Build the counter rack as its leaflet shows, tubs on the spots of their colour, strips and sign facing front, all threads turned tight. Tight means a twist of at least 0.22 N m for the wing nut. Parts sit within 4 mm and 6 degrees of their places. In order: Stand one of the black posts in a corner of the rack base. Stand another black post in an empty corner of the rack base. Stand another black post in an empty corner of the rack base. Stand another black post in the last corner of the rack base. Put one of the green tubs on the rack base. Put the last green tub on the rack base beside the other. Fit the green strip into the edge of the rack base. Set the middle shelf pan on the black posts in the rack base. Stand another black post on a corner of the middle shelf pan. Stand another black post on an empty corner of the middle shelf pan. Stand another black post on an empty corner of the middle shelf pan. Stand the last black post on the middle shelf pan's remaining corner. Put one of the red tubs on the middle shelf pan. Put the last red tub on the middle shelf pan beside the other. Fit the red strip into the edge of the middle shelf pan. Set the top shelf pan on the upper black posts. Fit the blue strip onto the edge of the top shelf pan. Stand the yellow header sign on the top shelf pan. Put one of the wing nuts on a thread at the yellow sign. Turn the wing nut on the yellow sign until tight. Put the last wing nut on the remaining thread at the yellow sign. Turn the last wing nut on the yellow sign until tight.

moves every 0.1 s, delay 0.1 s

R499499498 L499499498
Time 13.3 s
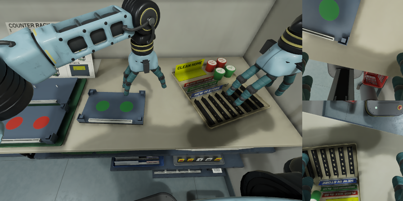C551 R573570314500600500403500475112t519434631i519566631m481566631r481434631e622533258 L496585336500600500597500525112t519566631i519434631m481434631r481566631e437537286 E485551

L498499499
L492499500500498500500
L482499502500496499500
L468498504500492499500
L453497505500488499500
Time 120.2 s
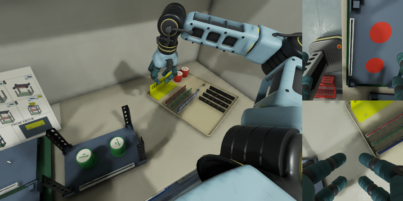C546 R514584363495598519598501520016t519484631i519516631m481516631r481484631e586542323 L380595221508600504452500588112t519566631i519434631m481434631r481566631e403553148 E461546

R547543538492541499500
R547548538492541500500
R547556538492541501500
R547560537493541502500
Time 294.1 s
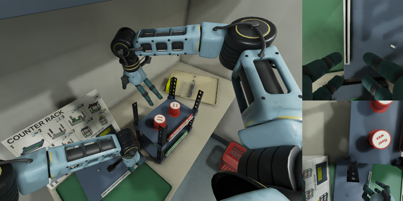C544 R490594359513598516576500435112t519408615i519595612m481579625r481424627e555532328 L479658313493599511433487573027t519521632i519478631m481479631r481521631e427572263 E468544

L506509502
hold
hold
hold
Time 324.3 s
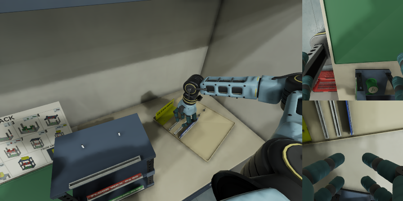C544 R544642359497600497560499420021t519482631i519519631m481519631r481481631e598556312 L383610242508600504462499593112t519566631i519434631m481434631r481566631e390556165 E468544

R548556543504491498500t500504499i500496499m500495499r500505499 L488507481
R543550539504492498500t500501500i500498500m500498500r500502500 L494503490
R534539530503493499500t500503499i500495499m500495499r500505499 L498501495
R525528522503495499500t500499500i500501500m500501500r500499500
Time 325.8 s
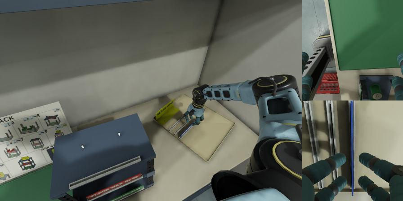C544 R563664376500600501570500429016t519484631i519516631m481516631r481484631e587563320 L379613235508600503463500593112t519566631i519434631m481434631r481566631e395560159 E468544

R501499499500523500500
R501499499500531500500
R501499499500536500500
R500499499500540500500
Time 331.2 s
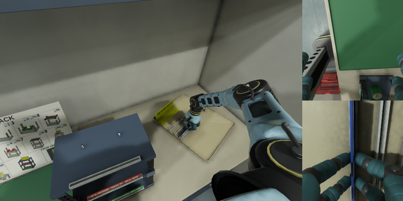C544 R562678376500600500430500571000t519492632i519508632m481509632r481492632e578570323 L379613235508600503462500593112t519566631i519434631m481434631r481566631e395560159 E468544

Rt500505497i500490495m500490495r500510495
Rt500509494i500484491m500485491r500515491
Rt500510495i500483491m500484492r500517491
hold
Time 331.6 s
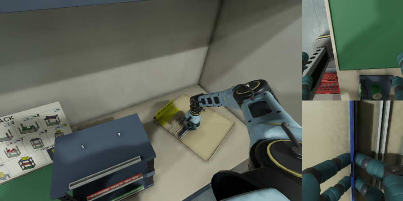C544 R562678376500600500430500571000t519493630i519507631m481507631r481493631e578570323 L379613235508600503462500593112t519566631i519434631m481434631r481566631e395560159 E468544

Rr500516492
hold
R500495499
R500487498
R499473496500496500500
R497457491500490500500e525469492
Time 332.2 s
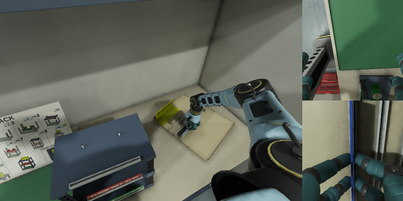C544 R562676375500600500429500571000t519493630i519507631m481507631r481493631e580568322 L379613235508600503462500593112t519566631i519434631m481434631r481566631e395560159 E468544

R495445484500481500500e535467485
R492437475500471500500e542470476
R490434469500464500500
R489432467500460500500
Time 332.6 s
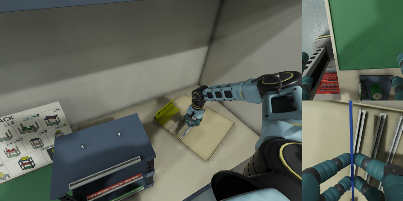C544 R560658370500600500414500552000t519493630i519507631m481507631r481493631e592558316 L379612235508600503462500593112t519566631i519434631m481434631r481566631e395560159 E468544

R489432467500458500500
R488432467499457500500
R488434466499457500500
R487437466499457499500
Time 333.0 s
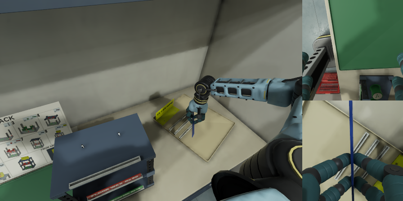C544 R556640361500600501401499516000t519493630i519507631m481507631r481493631e601556308 L379613235508600503463500593112t519566631i519434631m481434631r481566631e395560159 E468544

R487444467499457499500
R486453468499457499500
R485461469499457499500
R484467469499457500500
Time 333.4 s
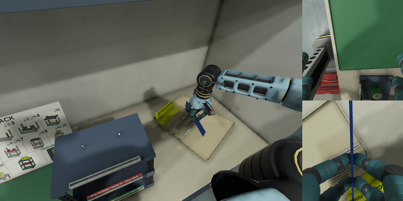C544 R552624352500600501404500472000t519493630i519507631m481507631r481493631e607555301 L379613235508600503462500593112t519566631i519434631m481434631r481566631e395560160 E468544

R484471470499457500500
R484473470499457500500
R484473470499457500500
R483473470499457500500e500501498
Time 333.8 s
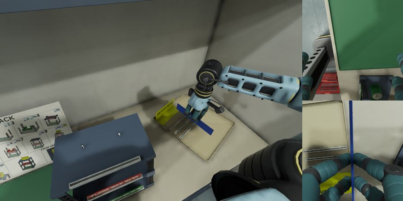C544 R547615343500600501426500433000t519493630i519507631m481507631r481493631e609555298 L379613235508600503462500593112t519566631i519434631m481434631r481566631e395560159 E468544

R482474471499457500500e499501502
R482476472499456500500e497501504
R481479472499457500500
R481481473500457500500
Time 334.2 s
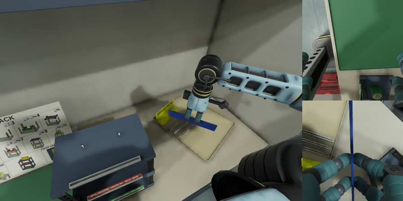C544 R541607335500600500463500407000t519493630i519507631m481507631r481493631e609555298 L379613235508600503462500593112t519566631i519434631m481434631r481566631e395560160 E468544

R480482473500457500500
R480482474500457500500
R480482474499457500500
R480482474499458500500
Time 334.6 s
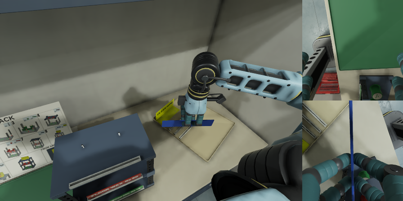C544 R534601326500600501513500401000t519493630i519507631m481507631r481493631e606553301 L379613235508600503463500593112t519566631i519434631m481434631r481566631e395560160 E468544

R480483475499458500500
R479484475500458500500
R479485476500458500500
R478486477499458500500
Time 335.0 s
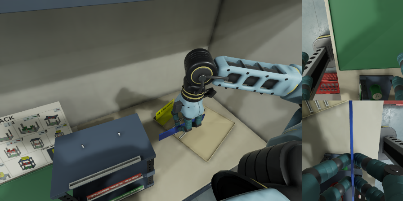C544 R529596320501600500549500413000t519493630i519507631m481507631r481493631e604551305 L379613235508600503462500593112t519566631i519434631m481434631r481566631e395560160 E468544

R477487479499458501500
R476488479499458501500
R475489479499458501500e475483521
R476489479499458500500e475479520
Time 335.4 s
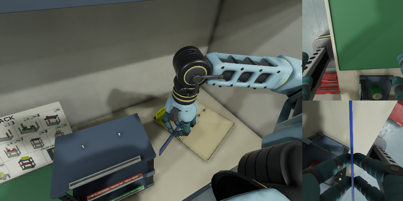C544 R520592312500600500585500448000t519493630i519507631m481507631r481493631e596547314 L379613235508600503462500593112t519566631i519434631m481434631r481566631e395560159 E468544

R476489478500458500500e473481520
R477490478500458501500e472482517
R476491478500458501500
R475492480500458501500
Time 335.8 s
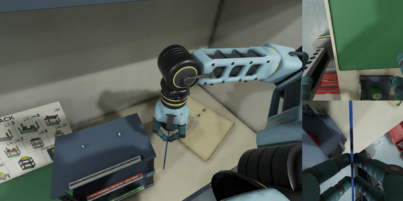C544 R514589307501600500599499484000t519493630i519507631m481507631r481493631e590542318 L379612235508600503462500593112t519566631i519434631m481434631r481566631e395560159 E468544

R474493481500457501500
R473494482499457500500
R473494482499458500500
R473494482499458500500e464488513
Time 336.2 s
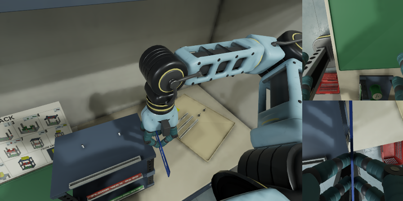C544 R505587301501600501596499529000t519493630i519507631m481507631r481493631e579538324 L379612235508600503462500593112t519566631i519434631m481434631r481566631e395560159 E468544

R473494482499458501500
R473495482500458501500
R472496483500458501500
R471497484500458501500
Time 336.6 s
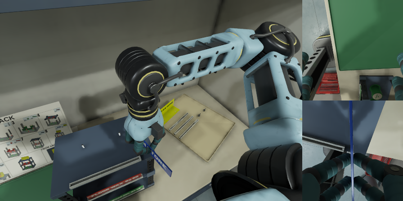C544 R497585296501600500574499568000t519493630i519507631m481507631r481493631e567534327 L379613235508600503463500593112t519566631i519434631m481434631r481566631e395560159 E468544

R470497485499458501500
R470498486499458501500e461498503
R469499487499458501500
R469500487500458501500
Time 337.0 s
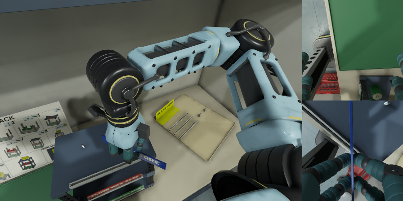C544 R487584292501600500537500593000t519493630i519507631m481507631r481493631e555534329 L379613235508600503462500593112t519566631i519434631m481434631r481566631e395560159 E468544

R469501487500458501500
R469501487500457501500
R470504488500459501500t500508497r500517491
R473510489500463501500
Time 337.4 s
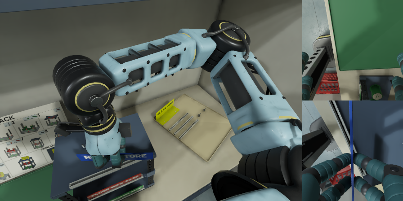C544 R477585288501600500493500600000t519493630i519507631m481507631r481493631e543534329 L379613235508600503462500593112t519566631i519434631m481434631r481566631e395560159 E468544

R479517491500471501500
R487522494500481501500
R494521497e492508500
hold
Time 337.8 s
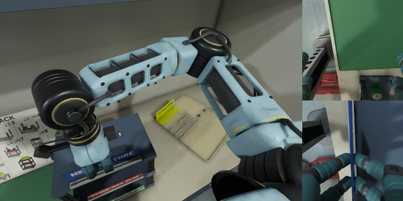C544 R470590286501600500464500593000t519492631i519506631m481507631r481493631e534537329 L380613235508600503462500593112t519566631i519434631m481434631r481566631e396560159 E468544

R502507499
hold
hold
hold
hold
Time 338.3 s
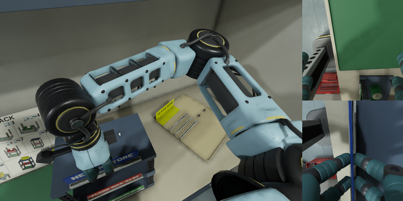C544 R470592285500600501462500593000t519492631i519506631m481507631r481493631e533538329 L380613235508600504462500593112t519566631i519434631m481434631r481566631e395560159 E468544

hold
hold
R503500500
hold
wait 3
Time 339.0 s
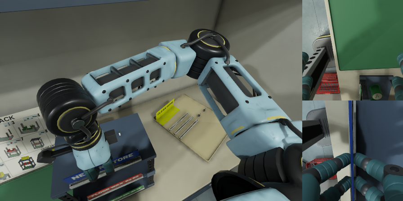C544 R470592286500600501462500593000t519492631i519506631m481507631r481493631e533538329 L380613235508600504462500593112t519566631i519434631m481434631r481566631e395560159 E468544

R501500500499500501500
R501501500498500502500
R500503500498501503500
R500504500497501504500
R500504500
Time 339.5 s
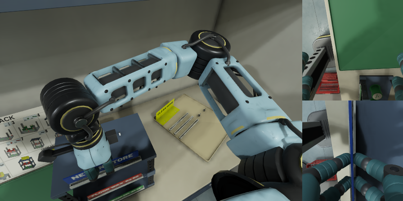C544 R470593286498600499463500593000t519492631i519506631m481507631r481493631e534539329 L380613235508600504462500593112t519566631i519434631m481434631r481566631e395560159 E468544

R500505500
R501505499
R501504498
R502503498
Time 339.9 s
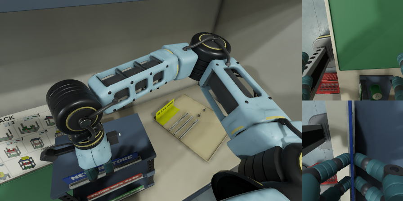C544 R469595286496600497463501593000t519492631i519506631m481507631r481493631e535540330 L380612235508600504463500593112t519566631i519434631m481434631r481566631e395560159 E468544

R502503499
R503503500
R505502501
R505501501
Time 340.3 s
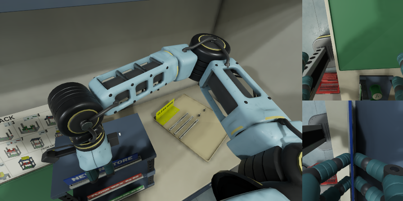C544 R470596285496600497463501593000t519492631i519506631m481507631r481493631e535541330 L380613235508600504462500593112t519566631i519434631m481434631r481566631e395560159 E468544

R505500501
R504501501
R503503500501500499500
R502504500501500498500
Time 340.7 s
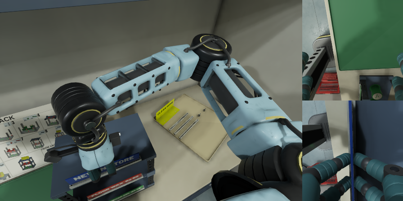C544 R471596286496600497463501593000t519492631i519506631m481507631r481493631e536541330 L380613235508600504463500593112t519566631i519434631m481434631r481566631e395560159 E468544

R501505499501500497500
R500505499501500497500
R500506499
R501505499
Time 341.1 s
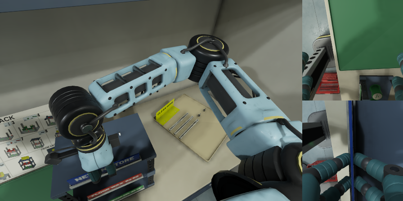C544 R470598286500600498463501593000t519492631i519506631m481507631r481493631e534541330 L380613235508600504462500593112t519566631i519434631m481434631r481566631e395560159 E468544

hold
hold
hold
R501500500
hold
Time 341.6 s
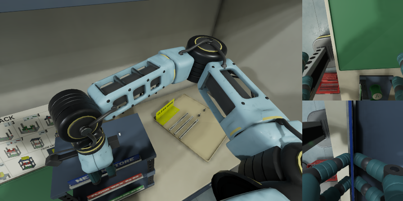C544 R470599286500600499463501593000t519492631i519506631m481507631r481493631e534542330 L380612235508600503463500593112t519566631i519434631m481434631r481566631e395560159 E468544

hold
Rt500504498i500492496m500492497r500509496
Rt500499500i500499500m500501500r500501500
Rt500498500i500502500m500502500r500498500
Rt500496500i500504500m500504500r500496500
Rt500493500i500508500m500507500r500492500
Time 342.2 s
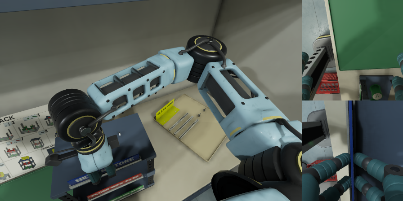C544 R470599286500600499463501593001t519491631i519508631m481509631r481492631e534542330 L380613235508600504462500593112t519566631i519434631m481434631r481566631e395560159 E468544

Ri500508500m500507500r500492500
Ri500505500m500505500r500495500
hold
R502496500
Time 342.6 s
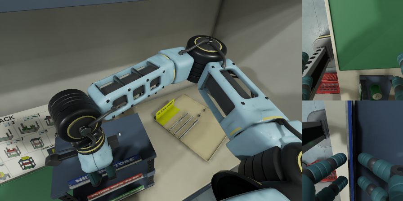C544 R470599286500600499463501593015t519484631i519515631m481515631r481484631e534542330 L380613235508600503462500593112t519566631i519434631m481434631r481566631e395560159 E468544

R502489500
R505480506500504501500
R510473516499511502500
R517471531498520503500
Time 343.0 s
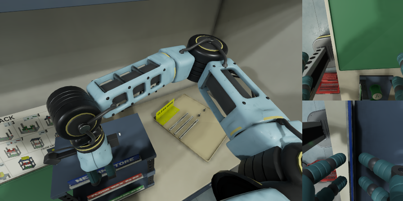C544 R471595287499600498465501594016t519484631i519516631m481516631r481484631e536540330 L380613235508600504462500593112t519566631i519434631m481434631r481566631e396560159 E468544

R523474545497528505500
R528479555497534506500
R531484560497538507500
R532488562497540507500e563503494
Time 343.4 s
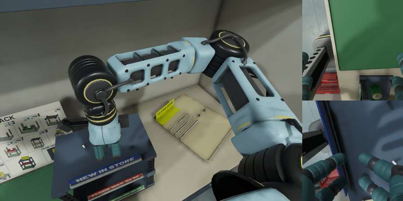C544 R475588297494600497487503599016t519484631i519516631m481516631r481484631e548540331 L380613235508600504462500593112t519566631i519434631m481434631r481566631e396560159 E468544

R532492562498540507500
R531497562499540507500
R531501562500540507500
R532505562501540507500
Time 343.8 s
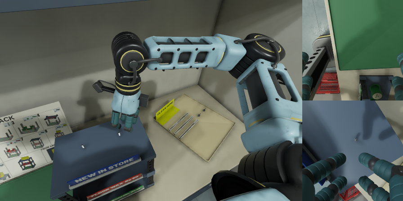C544 R484585316485599498528507596016t519484631i519516631m481516631r481484631e567541329 L379613235508600504463500593112t519566631i519434631m481434631r481566631e395560159 E468544

R532509563502540507500
R532514563503540507500
R532518563504541507500
R531522563505541507500
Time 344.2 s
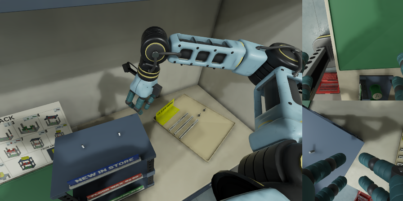C544 R493587335478597506564510576016t519484631i519516631m481516631r481484631e580545324 L379613235508600504462500593112t519566631i519434631m481434631r481566631e395560159 E468544

R531527562505541506500
R531531562506540506500
R531535562506540505500
R531540563507540505500
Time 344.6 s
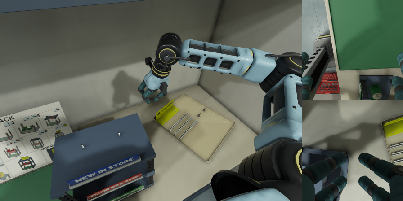C544 R502595355477595520589513543016t519484631i519516631m481516631r481484631e587549321 L379612235508600504462500593112t519566631i519434631m481434631r481566631e395560159 E468544

R530544563508540504500e498509501
R530548562509540503500e492509506
R529552561509539502500e485508510
R528555559509538502500e478513513
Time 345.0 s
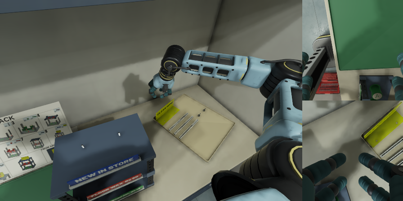C544 R511607375484593534599516504016t519484631i519516631m481516631r481484631e588552320 L379613235508600504462500593112t519566631i519434631m481434631r481566631e395560159 E468544

R527557558509537501500
R526560556509536500500
R525562554509534500500
R523561550509532499500
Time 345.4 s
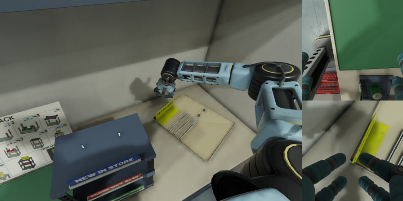C544 R520624393498590545592518467016t519484631i519516631m481516631r481484631e581556324 L379612235508600504462500593112t519566631i519434631m481434631r481566631e395560159 E468544

R520557545508529499500
R516547536507524499500
R512536527505518499500
R508523517504512499500
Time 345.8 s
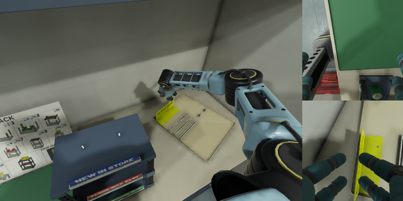C544 R528643409515586549576521438016t519484631i519516631m481516631r481484631e564566329 L379612235508600503462500593112t519566631i519434631m481434631r481566631e395560159 E468544

R504513508
hold
hold
hold
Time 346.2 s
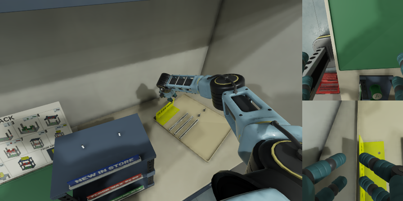C544 R529647413520585550571522433016t519484631i519516631m481516631r481484631e560569329 L380612235508600503462500593112t519566631i519434631m481434631r481566631e395560159 E468544

hold
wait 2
R500499499
R499499499
hold
